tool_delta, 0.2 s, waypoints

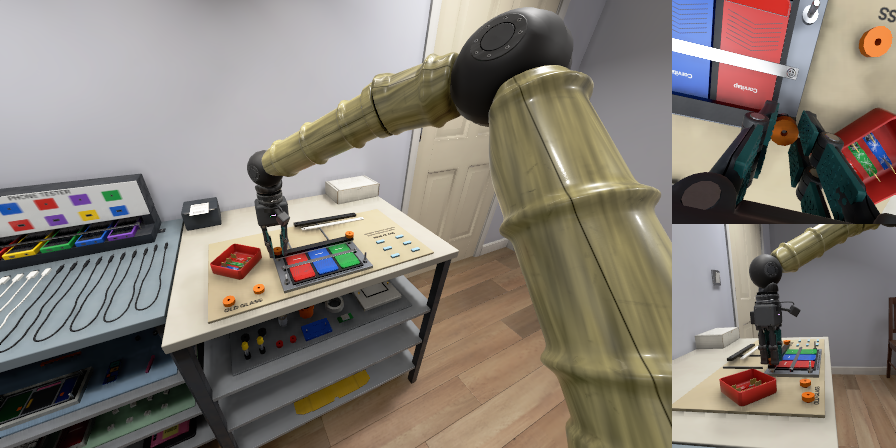R -170 411 585, 0 100 0, -95 0 -32, 23. Camera 475, 0 50 87, 100 0 0

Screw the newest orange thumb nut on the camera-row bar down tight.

R500499500501500554492
